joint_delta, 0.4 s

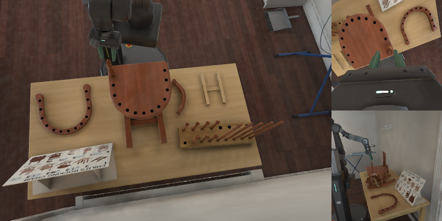R joints 90 9 99 0 57 3, -5 -403 429, 0 -25 -97, -100 5 -1, 38. Torso joints 452. Base. Camera 231 -891 1303, 3 32 -95, 99 12 7

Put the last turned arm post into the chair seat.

R401541472482481580500
